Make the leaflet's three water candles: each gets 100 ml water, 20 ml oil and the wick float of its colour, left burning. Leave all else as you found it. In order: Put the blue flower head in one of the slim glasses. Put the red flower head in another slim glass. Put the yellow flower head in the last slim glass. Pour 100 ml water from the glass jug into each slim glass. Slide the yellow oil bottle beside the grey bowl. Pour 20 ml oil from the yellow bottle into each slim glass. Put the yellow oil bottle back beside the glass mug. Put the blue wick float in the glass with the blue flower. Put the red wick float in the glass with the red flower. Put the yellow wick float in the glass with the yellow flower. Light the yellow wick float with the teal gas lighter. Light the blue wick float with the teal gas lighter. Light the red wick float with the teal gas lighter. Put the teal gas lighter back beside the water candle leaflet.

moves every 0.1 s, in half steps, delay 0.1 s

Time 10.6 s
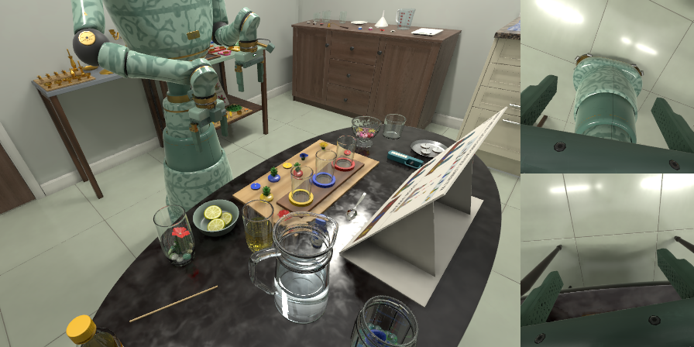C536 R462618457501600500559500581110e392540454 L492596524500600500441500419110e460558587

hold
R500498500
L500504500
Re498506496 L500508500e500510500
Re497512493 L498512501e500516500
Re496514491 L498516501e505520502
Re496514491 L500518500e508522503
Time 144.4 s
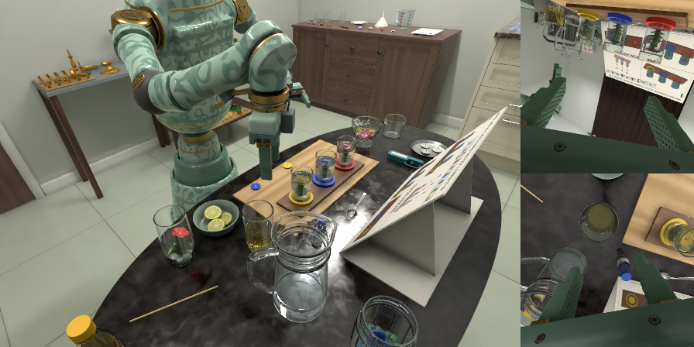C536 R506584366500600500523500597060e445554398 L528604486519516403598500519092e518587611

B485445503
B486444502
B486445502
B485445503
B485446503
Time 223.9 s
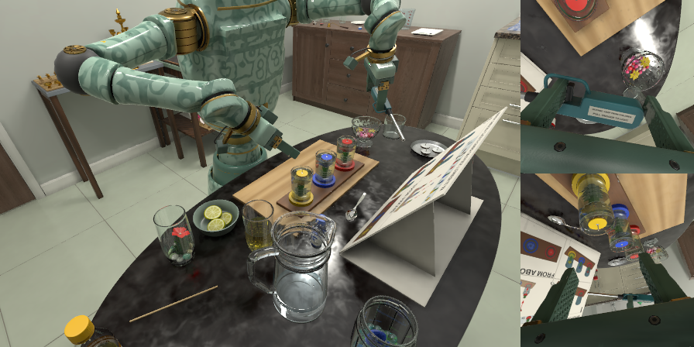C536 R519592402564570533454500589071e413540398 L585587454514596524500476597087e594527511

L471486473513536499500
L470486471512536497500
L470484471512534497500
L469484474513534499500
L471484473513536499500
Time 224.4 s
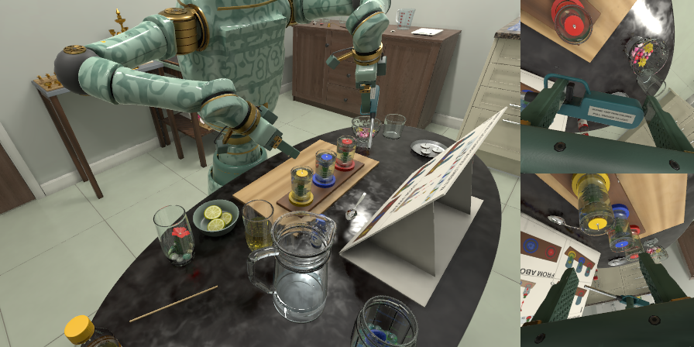C536 R519592402564570533454500589071e413540398 L577583446524592530531464588087e584526499

L471484473510536498500
L470486471510536498500
L470486471512536497500
L470490471514536498500e453498470
L472498471513534499500e453500472
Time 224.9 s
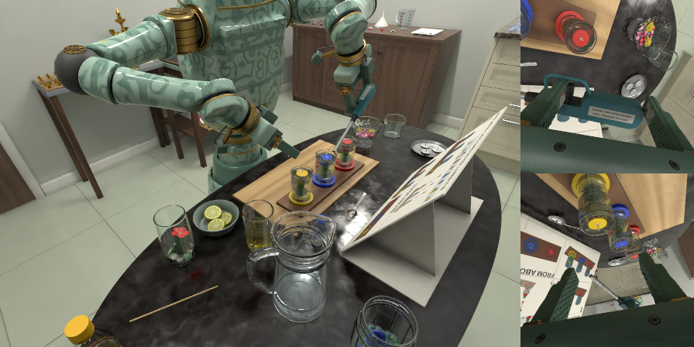C536 R519592402564570533454500589071e413540398 L569579438536588530557454568087e572526490

L472512471510532498500
L476520475508526499500
L484520483506518499500
L489516489504512498500
hold
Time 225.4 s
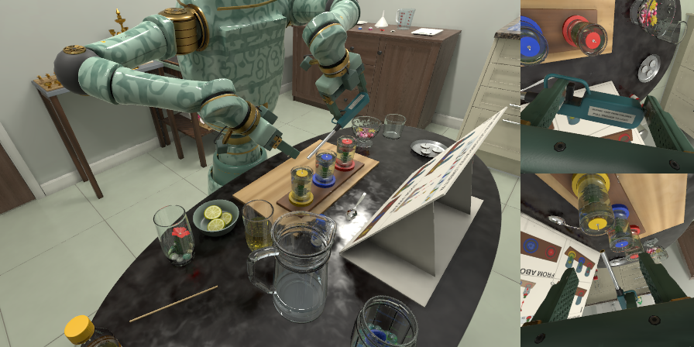C536 R519592401564570533454500589071e413540398 L563582431544585528572447545087e561530484

hold
hold
L501498502498500501494
hold
L498498501500500500494
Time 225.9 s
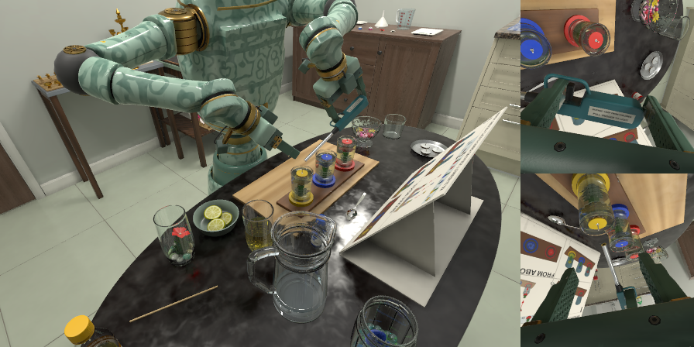C536 R519592402564570533454500589071e413540398 L562583430545585527573447543084e561531484

hold
L500500500500500500494
L501500502
hold
hold
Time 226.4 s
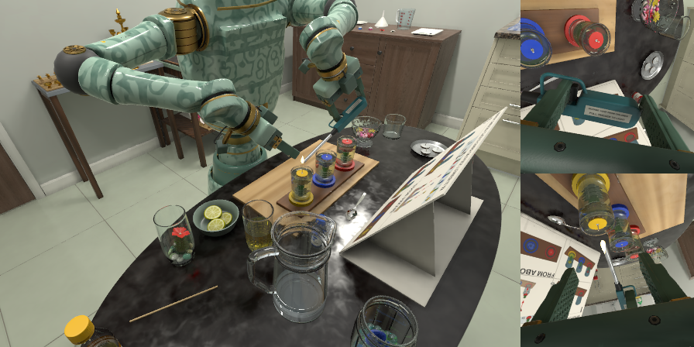C536 R519592402564570533454500589071e413540398 L562583430545585527573447543078e561531484

L500510500500500500494
L501524497
L501528497
L501524497
L502514499
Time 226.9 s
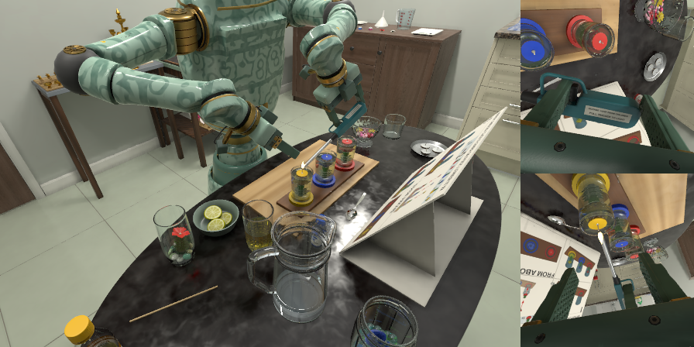C536 R519592402564570533454500589071e413540398 L562587430545585527573447543078e560534483

hold
hold
hold
L498498501
hold
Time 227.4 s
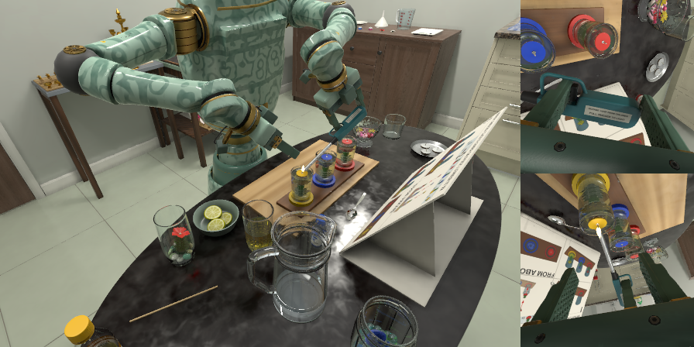C536 R519592402564570533454500589071e413540398 L563589430545585527573447543078e560536483

hold
hold
hold
L501496502
L505478507
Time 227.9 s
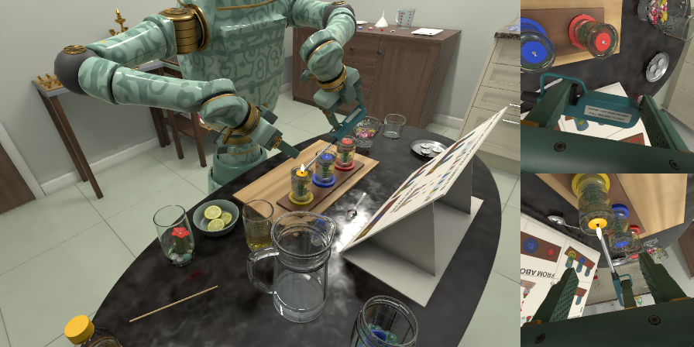C536 R519592402564570533454500589071e413540398 L562589430545585527573447543078e560536483

L513462516
L536470539
L559488562e579462547
L570498572
L567500571
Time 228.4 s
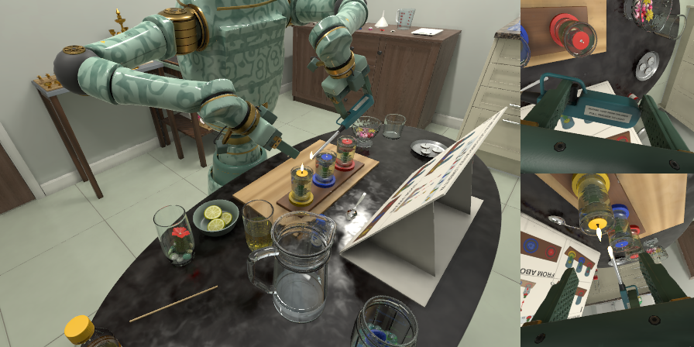C536 R518592401564569533454500589071e413540398 L570584437546585527573447543078e572529490

L549508555
L535518535
L518528516
L505530507
L499518503
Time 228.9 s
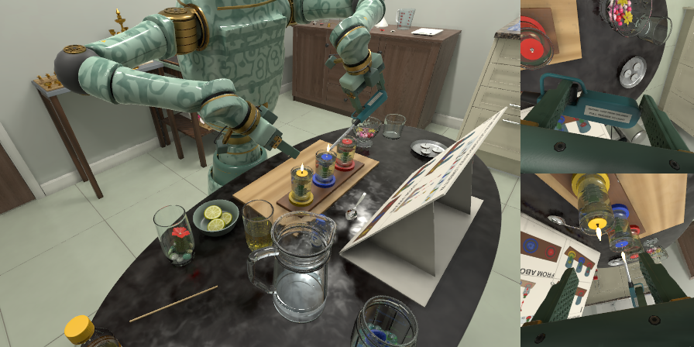C536 R519592402564570533454500589071e413540398 L582587449545585527573447543078e585529500

hold
hold
L500498500
hold
hold
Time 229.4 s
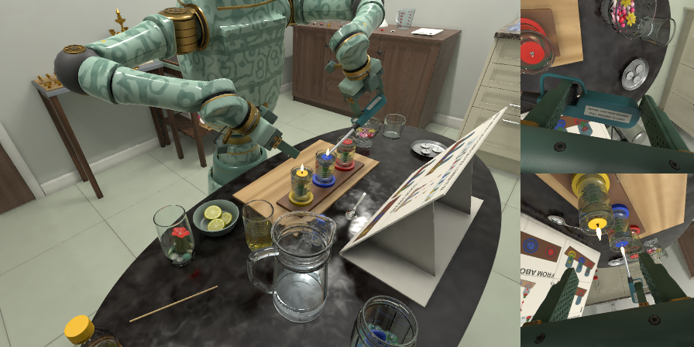C536 R519592402564570533454500589071e413540398 L582590450545585527573447543078e585531500

hold
hold
hold
L501496502
L502478504
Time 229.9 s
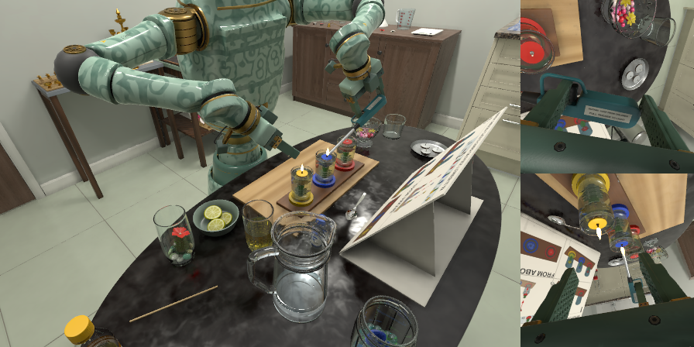C536 R519592402564570533454500589071e413540398 L582590450545585527573447543078e585531500

L509462511
L530468535
L554484560
L567496570
L566500568
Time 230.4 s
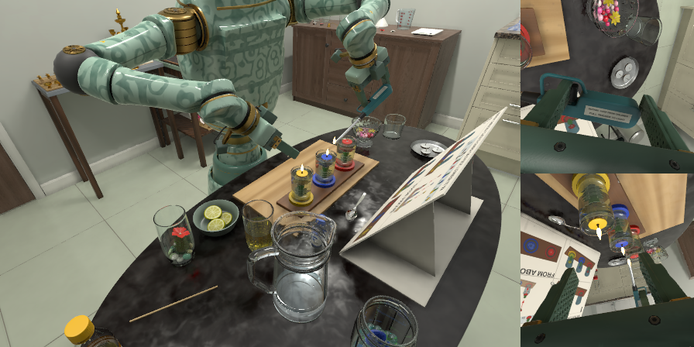C536 R518592401564569533454500589071e413540398 L589584457545585527573447543078e591526508

L549506555e536514559
L534514538e524520542
L517522519e512524519
L508526508
L501516502
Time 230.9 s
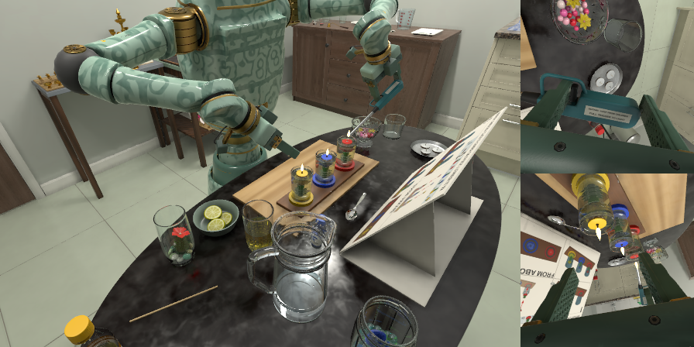C536 R519592402564570533454500589071e413540398 L601587469545585527573447543078e600530521

hold
hold
L498500501
hold
hold
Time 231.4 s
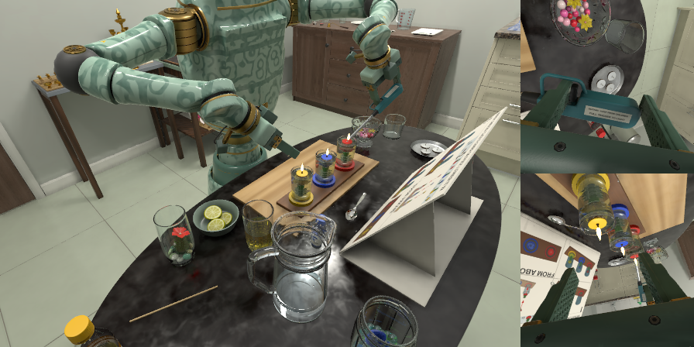C536 R519592402564570533454500589071e413540398 L601589469545585527573447543078e601532521

hold
hold
hold
hold
hold
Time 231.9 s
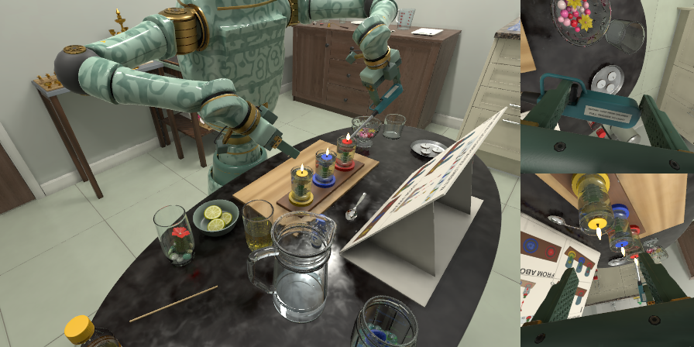C536 R519592402564570533454500589071e413540398 L601589469545585527573447543078e601532521

L500488500499500498509
L498476501
L498472501500500500509
L499472503500500500509
L501474502500500500509
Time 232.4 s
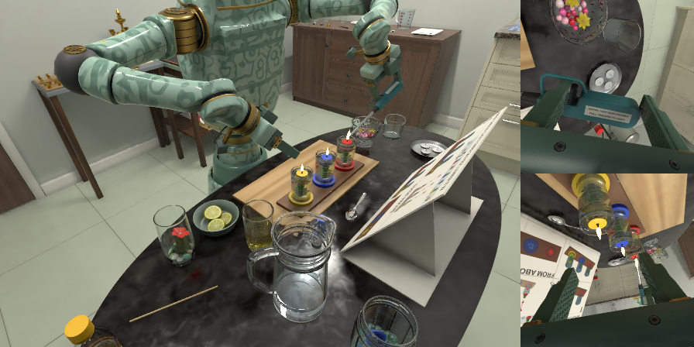C536 R519592402564569533454500589071e413540398 L601586469546585527573447543079e600529521

L500478500500500500509
L500486500500500500509
L500496500500500500509
L501500502500500500509
L498498501500500500509
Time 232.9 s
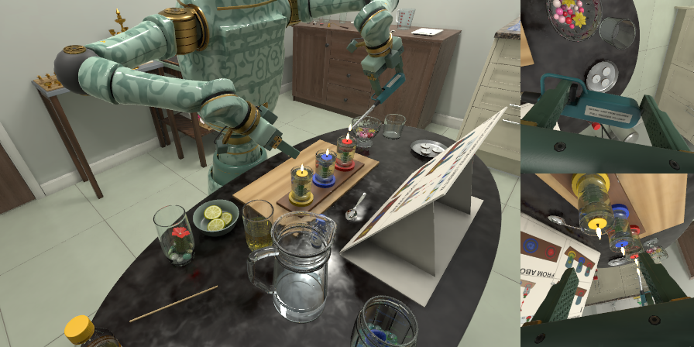C536 R519592402564570533454500589071e413540398 L601581469546585527573447543080e600525522

L498498501500500500509
L498498501500500500509
L499500503500500500509
R490496502500500500497 L501500502498496501509
R472490505500500500496 L502500506496488500509
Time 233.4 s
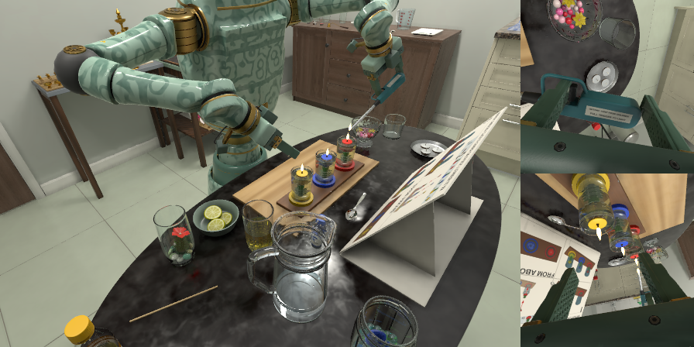C536 R519592402564570533454500589071e413540398 L601581469546585527573447543080e600525522

R456482508 L502498510492480501509
R444476511500500500503 L504498514490472502509
R436476512 L504500516487468501509
R435476510 L506502515487466501509
R435476510 L506502515487464501509
